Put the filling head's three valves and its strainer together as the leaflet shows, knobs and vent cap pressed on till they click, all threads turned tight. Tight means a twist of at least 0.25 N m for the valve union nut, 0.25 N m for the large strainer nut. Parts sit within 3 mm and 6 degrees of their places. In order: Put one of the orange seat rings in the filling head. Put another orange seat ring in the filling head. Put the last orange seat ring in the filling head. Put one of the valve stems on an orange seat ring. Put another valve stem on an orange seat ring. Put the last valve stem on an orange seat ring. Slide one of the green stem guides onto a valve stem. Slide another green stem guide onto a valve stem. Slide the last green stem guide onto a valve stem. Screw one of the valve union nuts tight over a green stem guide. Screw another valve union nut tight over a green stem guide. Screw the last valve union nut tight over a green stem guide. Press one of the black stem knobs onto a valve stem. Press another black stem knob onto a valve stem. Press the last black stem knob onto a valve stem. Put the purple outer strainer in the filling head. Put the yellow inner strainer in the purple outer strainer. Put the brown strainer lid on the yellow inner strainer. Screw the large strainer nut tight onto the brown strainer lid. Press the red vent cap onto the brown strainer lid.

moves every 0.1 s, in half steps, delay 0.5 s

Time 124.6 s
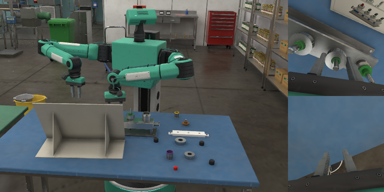C520 R398672698500600500407500536033e336607766 L464676643500600500400500491049e556605634

L503500500499618498500e494508499
L503500500499620498500
L502500499499620498500e497502500
L502500499500618500500
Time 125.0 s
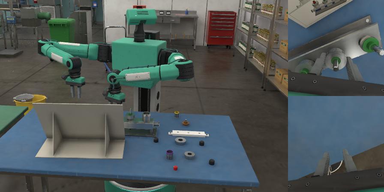C520 R398672698500600500407500536033e336607766 L464676643500600500429500570049e556606634

L502500499500618500500
L502498499500620500500e497502500
L502498499500618500500
L502498499498620501500
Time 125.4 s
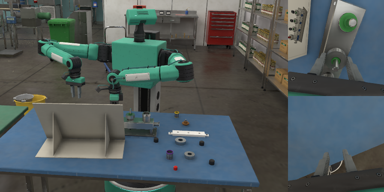C520 R398671698500600500407500536033e336607766 L463676643500600500507500600049e556608634

L502498499498618501500e497506500
L502498499498618501500
L502498499498618501500
L503498500500618500500e500502500
